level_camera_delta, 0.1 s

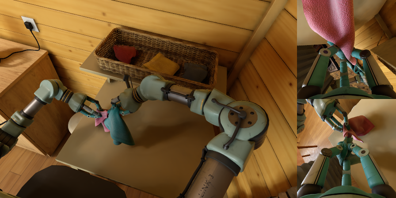R -87 610 420, -57 80 17, 82 58 3, 0, tips 0 -12 150, 8 1 149, 0 1 145. L -179 720 463, 85 48 -19, 27 -11 96, 3, tips 0 7 148, 11 -5 147, 4 -9 142. Base. Camera 874, 6 79 61, 100 -7 0

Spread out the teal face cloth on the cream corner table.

R513478501502501502558t500541468i456478452m535479458 L484523504501499507545t500463470i460522459m525525467 B500500500
